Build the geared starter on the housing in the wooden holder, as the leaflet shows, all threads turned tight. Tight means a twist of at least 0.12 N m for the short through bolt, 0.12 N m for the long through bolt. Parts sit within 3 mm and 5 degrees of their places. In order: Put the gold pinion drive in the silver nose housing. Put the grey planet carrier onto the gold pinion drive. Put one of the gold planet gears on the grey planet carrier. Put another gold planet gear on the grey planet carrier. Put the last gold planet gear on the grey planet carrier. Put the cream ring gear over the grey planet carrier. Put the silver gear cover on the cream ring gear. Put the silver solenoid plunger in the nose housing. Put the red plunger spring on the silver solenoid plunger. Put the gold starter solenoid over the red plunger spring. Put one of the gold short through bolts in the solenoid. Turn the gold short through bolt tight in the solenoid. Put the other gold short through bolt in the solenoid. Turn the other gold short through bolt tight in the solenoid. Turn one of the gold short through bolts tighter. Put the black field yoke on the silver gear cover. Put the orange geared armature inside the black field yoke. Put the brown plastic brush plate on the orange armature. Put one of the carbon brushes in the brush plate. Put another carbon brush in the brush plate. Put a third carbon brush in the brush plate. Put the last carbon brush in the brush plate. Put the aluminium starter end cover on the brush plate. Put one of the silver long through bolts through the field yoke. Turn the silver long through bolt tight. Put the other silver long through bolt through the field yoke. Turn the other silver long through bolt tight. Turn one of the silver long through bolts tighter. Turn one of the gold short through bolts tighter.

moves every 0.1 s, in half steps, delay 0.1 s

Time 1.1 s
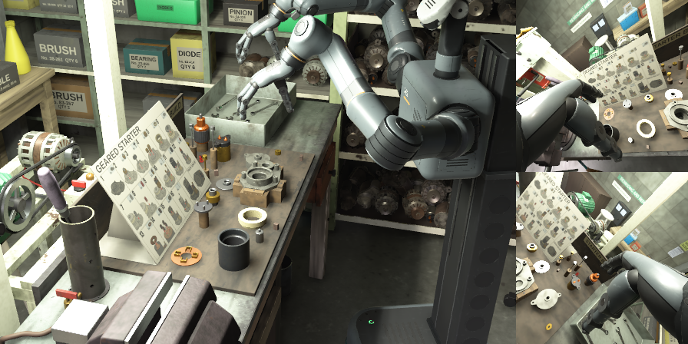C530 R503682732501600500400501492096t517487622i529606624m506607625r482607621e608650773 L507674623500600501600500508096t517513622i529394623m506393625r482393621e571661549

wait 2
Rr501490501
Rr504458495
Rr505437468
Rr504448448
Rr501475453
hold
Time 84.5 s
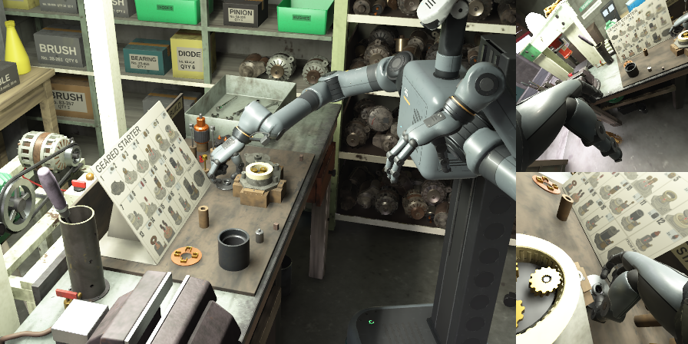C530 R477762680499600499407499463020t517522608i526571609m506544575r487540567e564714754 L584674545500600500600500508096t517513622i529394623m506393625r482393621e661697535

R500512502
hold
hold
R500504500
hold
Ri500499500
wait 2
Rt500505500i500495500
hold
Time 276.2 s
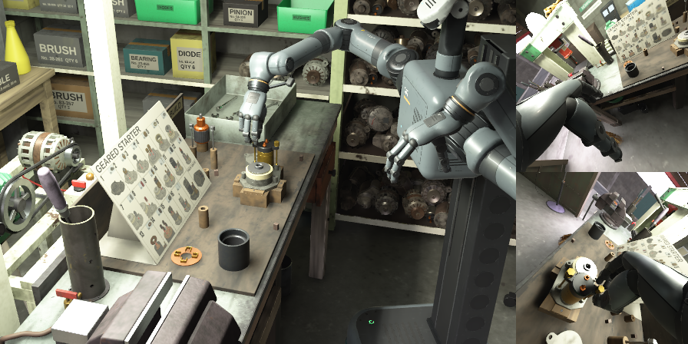C530 R500728688499600497471497404020t517529623i525565625m506565625r487540566e574675770 L584674545500600500600500508096t517513622i529394623m506393625r482393621e661697535

R498500500500396500500
R498500500500392498500
R496500500502396498500
R498500500502418498500
R500500500504446500500e466500455
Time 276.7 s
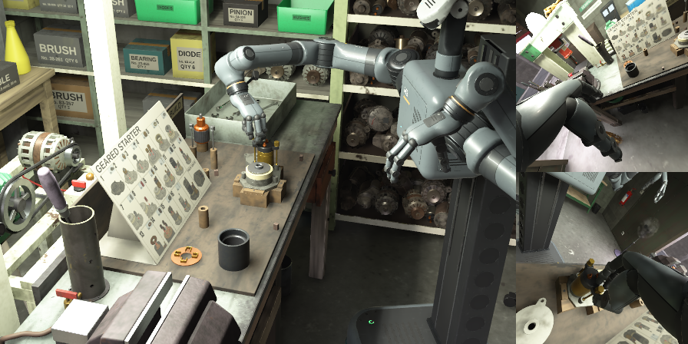C530 R499727688503600496564495423020t517529623i525565625m506565625r487540566e553685752 L584674545500600500600500508096t517513622i529394623m506393625r482393621e661697535

R500502502504472500500
R500500502
hold
hold
hold
hold
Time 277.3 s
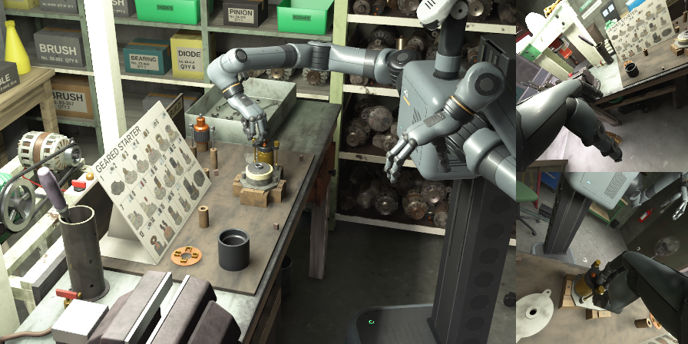C530 R499728688504600498573496432020t517529623i525565625m506565625r487540566e551685748 L584674545500600501600500508096t517513622i529394623m506393625r482393621e661697535

Rt500504500i499494500m500495500
hold
Rt500504500i499494500m500494500
R500500500500502500500t500504500i499493499m500494499
R500500500500512500500t500504500i500498499m500499499
R500500502500528500500t500504500
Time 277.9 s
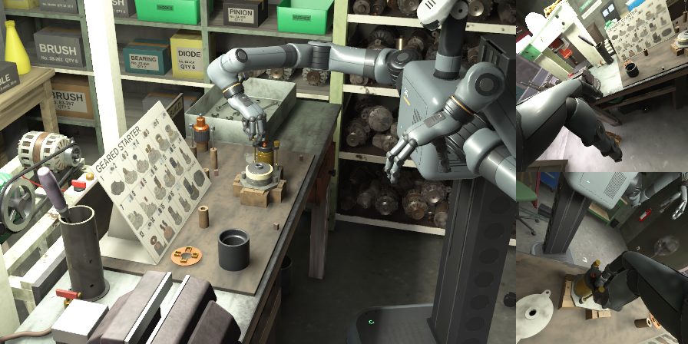C530 R499728688504600498572496431009t517533624i524558625m506559625r487540566e551685748 L584674545500600501600500508096t517513622i529394623m506393625r482393621e661697535

R500500502498560502500t500504499i500496499m500497499
R502500500498590502500t501507497i499493498m500493498r500500498e563480574
R504498500498604500500t501510496i499491497m500492497r500500497
R502500500498606500500t502511496
R502500500498602500500m500493497r500500497
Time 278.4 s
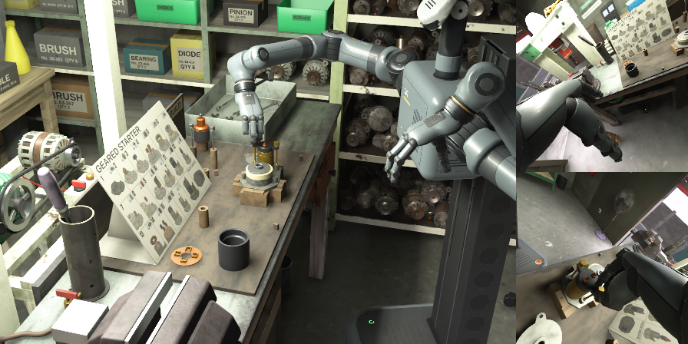C530 R499728687501600497510497401006t516536623i524557624m506558625r487540564e563681762 L584674545500600501600500508096t517513622i529394623m506393625r482393621e661697535

R500500502500598500500r500500497
R500500502500590500500
R502498500498586502500r500500497
R502500500498584502500
R502498498498586500500
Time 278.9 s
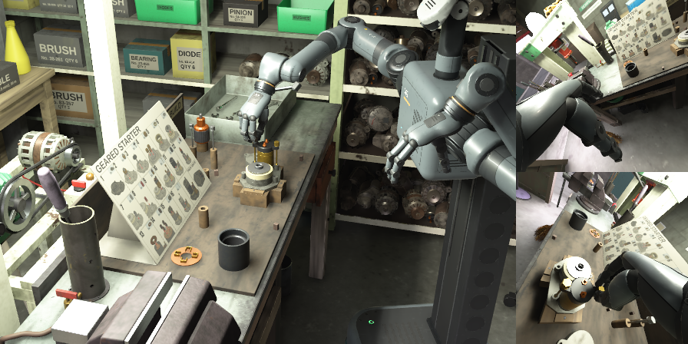C530 R500728687498600497432497427006t517536623i524557624m506558624r487540560e578674772 L584674545500600501600500508096t517513622i529394623m506393625r482393621e661697535

R502498498500590500500r500501498
R500498496500598500500
R500498496500606502500
R498498496500608502500r500501499
R498498496502606500500
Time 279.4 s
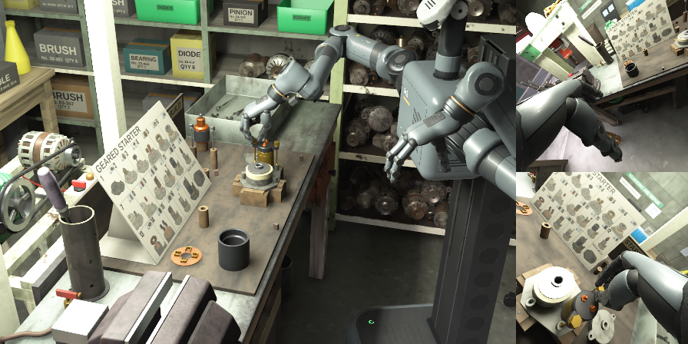C530 R499728686496600500401496516006t516536623i524557624m506558624r487541557e567682765 L584674546500600500600500508096t517513622i529394623m506393625r482393621e661697535

R498498498502588500500
R498498498502560500500
R500498498502532500500
R500498498502512500500
hold
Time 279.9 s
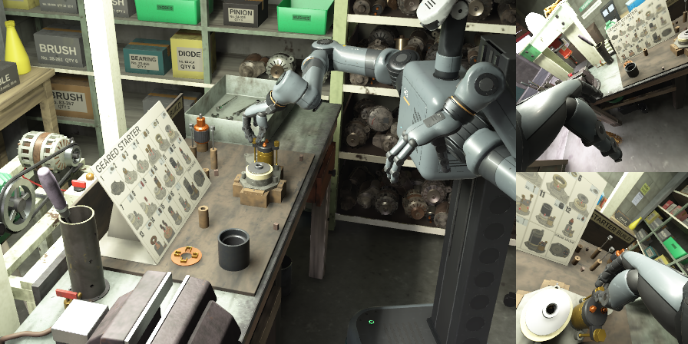C530 R499728686497600502420496560006t516536623i524557624m506558624r487542557e556687755 L584674545500600500600500508096t517513622i529394623m506393625r482393621e661697535

Rt502507498i500495499m500496498r500501499
Rt502506498i500496499
Rt501502499i500498499m500498499
Rt500499500i500500499m500500499r500499501
Ri500501500m500501500
Rt500499500i500502500m500502500
Rt500498500i500502500m500502500
Rt500496500i500504500m500503500
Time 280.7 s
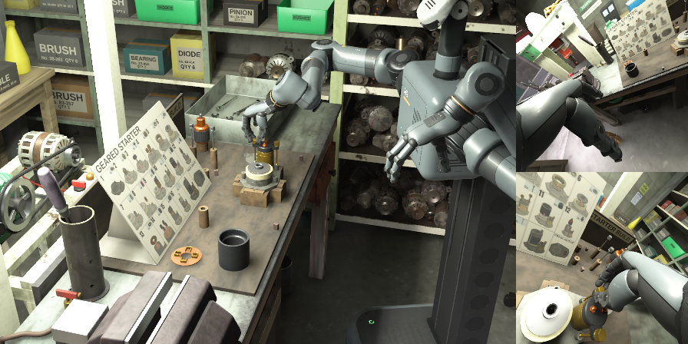C530 R499727686497600503420496560010t516534623i525559624m506560625r487542557e555687754 L584674545500600500600500508096t517513622i529394623m506393625r482393621e661697535

Rt500497500m500503500
Rt500499500
hold
Rt501499501i500502500m500501500r500499504
Rr500498506
Rr500498506
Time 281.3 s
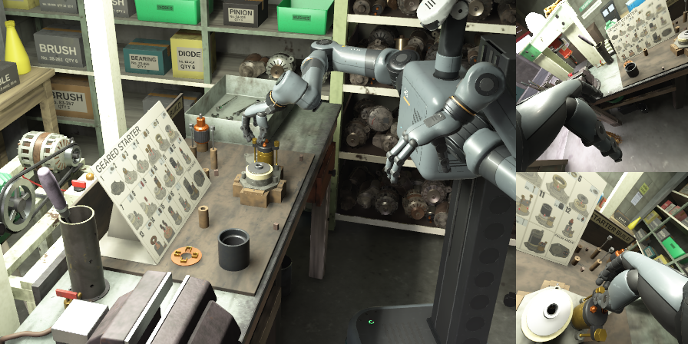C530 R499727686497600503420496560017t516531623i525563625m506564625r487541558e555687754 L584674545500600500600500508096t517513622i529394623m506393625r482393621e661697535

R502500502500492500500t500499500i500501500r500500505e507488509
R502500502500478500500r500500504
R502500502500446500500
R502500504500414500500
R503498506500398500500
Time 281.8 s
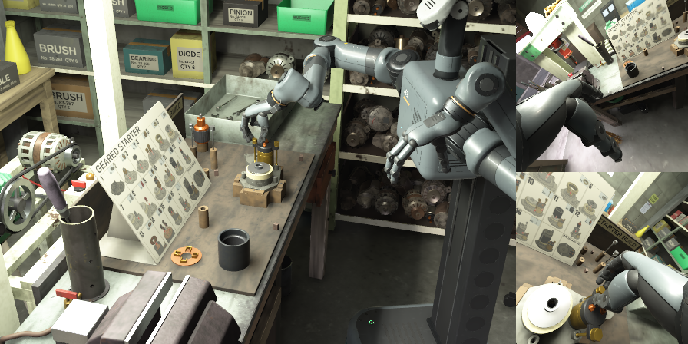C530 R499728686497600502410496543019t517529624i525564625m506564625r487540566e559685759 L584674545500600501600500508096t517513622i529394623m506393625r482393621e661697535

R502498504498394500500e582460559
R502500502498396500500
R500498504498402500500
R498500504498408500500
R498498504498414500500
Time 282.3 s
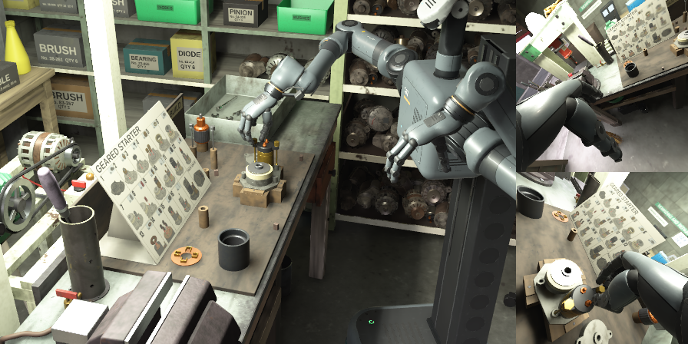C530 R500728687497600499412497453019t517529624i525564625m506564625r487540566e577676772 L584674545500600500600500508096t517513622i529394623m506393625r482393621e661697535

R496498504498418500500
R496498502500416500500
R498500500500412500500
R498500498500406500500
R498500498500398500500
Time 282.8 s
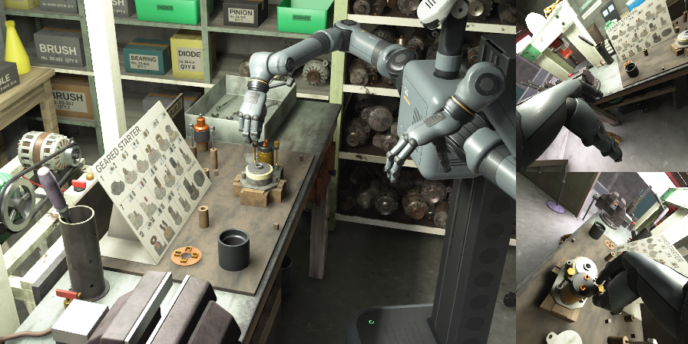C530 R499728688499600497471497404019t517529624i525564625m506564625r487540566e573677769 L584674545500600500600500508096t517513622i529394623m506393625r482393621e661697535

R498500500500394498500
R496500500502394498500
R496500500502408500500
R498500500502432500500
R500500502502458500500
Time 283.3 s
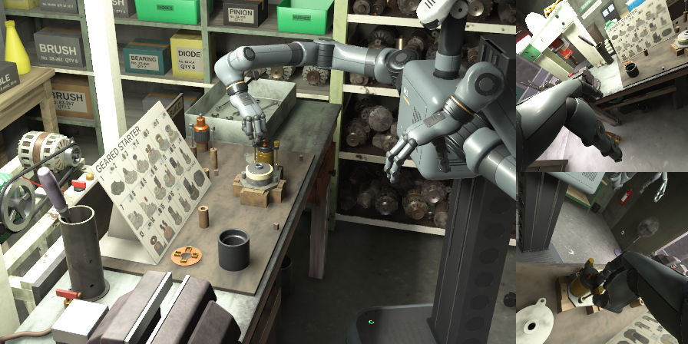C530 R498728688503600496564495423019t517529624i525564625m506564625r487540566e552686750 L584674545500600500600500508096t517513622i529394623m506393625r482393621e661697535

hold
hold
R500500502502500500500
R500500500
hold
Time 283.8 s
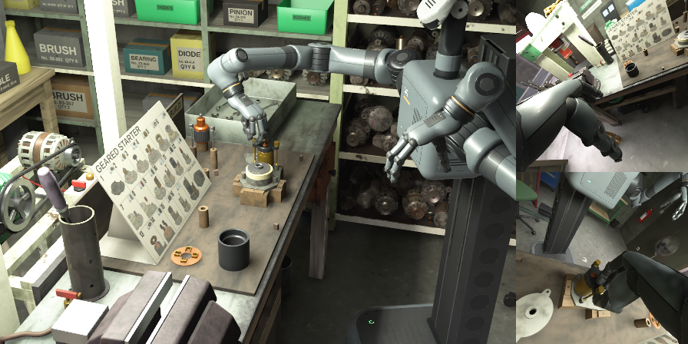C530 R499728688503600498573496432019t517529624i525564625m506564625r487540566e551686748 L584674545500600500600500508096t517513622i529394623m506393625r482393621e661697535

hold
Rt500505500i500495500m500494500
hold
Rt500505500m500494500
R500500500500502500500t500504500i500499500m500499499
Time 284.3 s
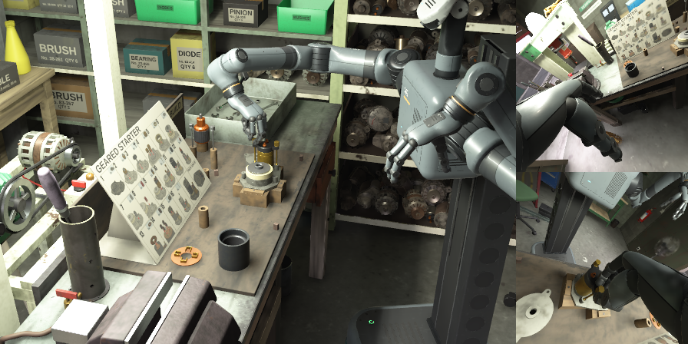C530 R499728688503600498573496432012t517533624i525561625m506560625r487540566e551686748 L584674545500600500600500508096t517513622i529394623m506393625r482393621e661697535

R500500502500512500500t500504500e507494511
R500500502500528500500t500502500
R502500500500558500500t501503499i500497499m500496499
R504500500498586500500t501507497i499494498m500493498r500500497e561484573
R504500500498600500500t501509497
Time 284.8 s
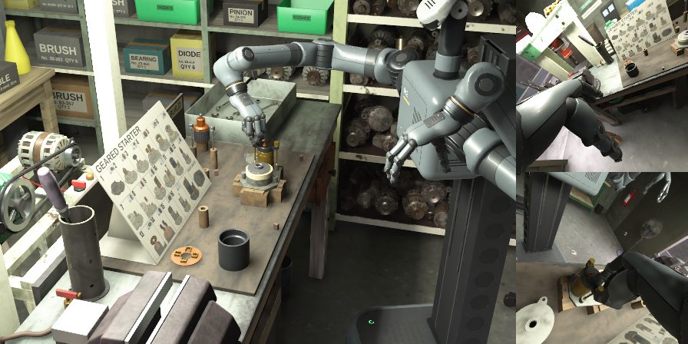C530 R499728688502600498548497412009t516535624i525561625m506559624r487540566e555686754 L584674545500600501600500508096t517513622i529394623m506393625r482393621e661697535

R504500500498602500500t502510496i499493498r500500497
R504498500498602502500t502511496m500495498r500500497
R504500500500600502500i499493498r500500497
R504500498500592500500r500500497
R504498498498586500500r500500497
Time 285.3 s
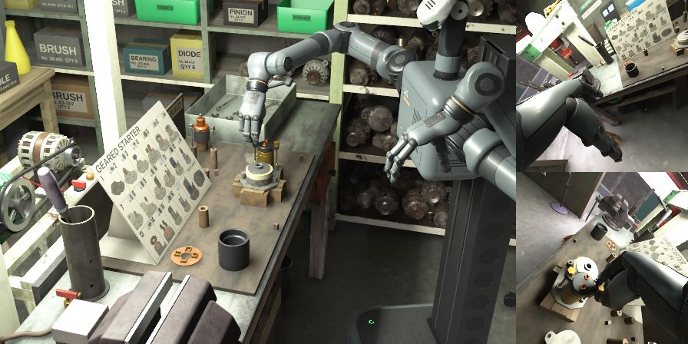C530 R499728688499600498459497409006t516536623i525560625m506557624r487540561e574677770 L584674545500600501600500508096t517513622i529394623m506393625r482393621e661697535

R504498498498582500500
R504498496498584502500e504516504
R502498496500586502500r500501498
R501498494500594500500
R499498494500600500500
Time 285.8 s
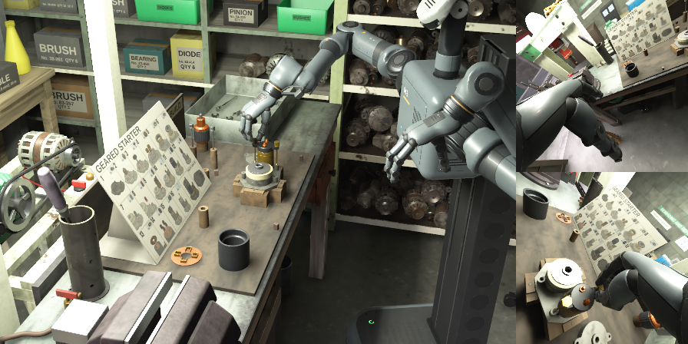C530 R500728687497600499407497464007t516536623i525560625m506557624r487540558e577678772 L584674546500600500600500508096t517513622i529394623m506393625r482393621e661697535

R497498494500604502500t503511497r500501499
R497498494500600502500e422528439
R497498494502578502500
R498498496502554500500r500501500
R498498496502528500500
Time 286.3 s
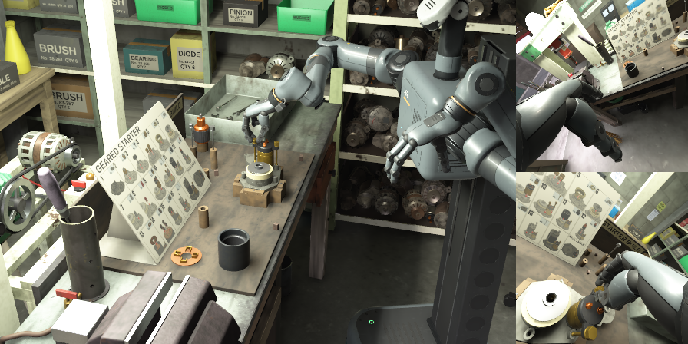C530 R499728687496600502411496545007t516536623i525560625m506557624r487542557e561686760 L584674545500600500600500508096t517513622i529394623m506393625r482393621e661697535

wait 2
R498498498500500500500
Rt502509497i500495498m500497498
Rt501503499i500498499m500499499
Rt500499500i500501500m500501500
Rt500499500i500501500m500501500
Rt500498500i500502500m500502500
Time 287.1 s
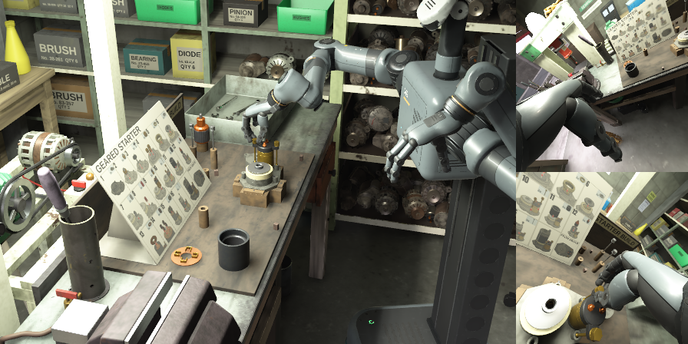C530 R499728686496600502415496552009t516534623i525561625m506558624r486542557e558687757 L584674546500600500600500508096t517513622i529394623m506393625r482393621e661697535

Rt500498500i500503500m500503500
Rt501496500i500504500m500504500
Ri500502500m500504500
Rt500498500i500501500m500502500
Rt500499500m500502500r500499504
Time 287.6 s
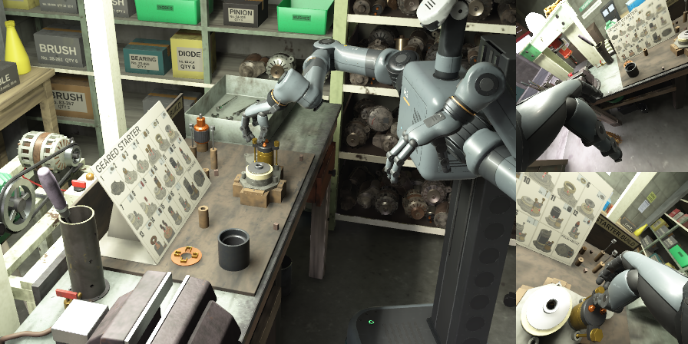C530 R499727686496600502414496552018t517530623i525564624m506563624r486542557e557687757 L584674545500600500600500508096t517513622i529394623m506393625r482393621e661697535

Rr500499505
Rr500499505
R500500500500498500500r500499505
R502500500500488500500r500499505e507490507
R502500500500474500500
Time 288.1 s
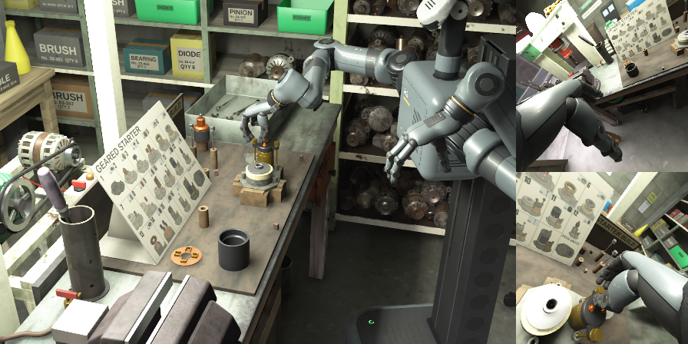C530 R499728686496600502414496550019t516529623i525564625m506564624r487541564e558687757 L584674545500600501600500508096t517513622i529394623m506393625r482393621e661697535

R502500502500442500500
R502500504500414500500r500500501
R505500506500400500500e580462561
R503500506498398500500
R500498504498402500500
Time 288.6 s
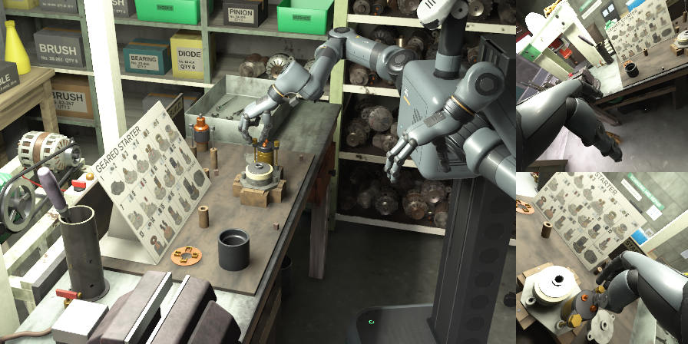C530 R500728687496600500401497486019t517530623i525564625m506564624r487540567e570681768 L584674546500600500600500508096t517513622i529394623m506393625r482393621e661697535

R498500504498406500500
R498500502500410500500
R496500504500414500500
R496498504498414500500
R498498500498410500500
